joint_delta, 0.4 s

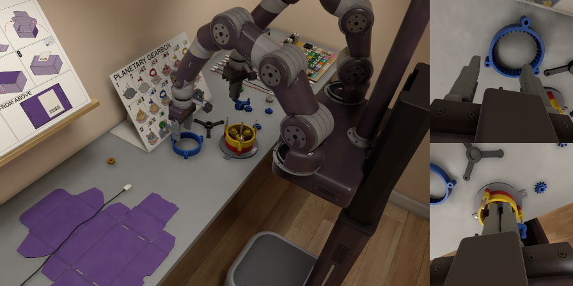R joints -20 16 31 100 -1 33 39, 402 -66 175, 0 -1 -100, -31 -95 1, 6. L joints -7 39 24 87 0 30 11, 483 137 94, 0 0 -100, 7 -100 0, 60. Torso joints 799. Base. Camera -106 932 948, 37 -64 -67, -83 -55 7

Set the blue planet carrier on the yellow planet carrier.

R412493514520512480403494 L500501500499500500500500 B500500500
